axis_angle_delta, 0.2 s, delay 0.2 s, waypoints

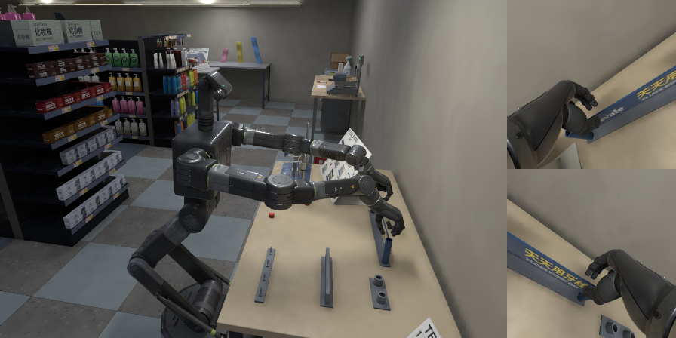R 742 -131 113, 9 0 -100, 100 -1 9, 21, tips 15 29 124, 23 64 125, 7 65 125, -10 41 66, -21 39 60. L 742 104 123, 9 0 -100, -100 0 -9, 21, tips 15 -29 124, 24 -65 125, 6 -65 126, -10 -40 66, -21 -39 59. Base. Camera 454 -1280 827, -17 90 -40, 98 19 1

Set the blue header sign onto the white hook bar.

right position: 0.0 -0.1 -1.6; rotation: -0.94 -0.25 0.21 0.8; thumb: 0.0 -0.1 0.0; index: 0.0 0.1 0.0; middle: 0.0 -0.1 0.0; ring: 0.0 0.0 0.0; little: 0.0 0.0 -0.1
left position: 0.0 0.0 -1.8; rotation: 0.97 0.16 -0.19 0.4; gripper: 2.1; thumb: 0.0 0.0 0.0; index: 0.0 0.0 0.0; middle: 0.0 0.1 -0.1; ring: 0.0 0.0 0.1; little: 0.0 0.0 0.0
base: 0.0 -0.1 0.0
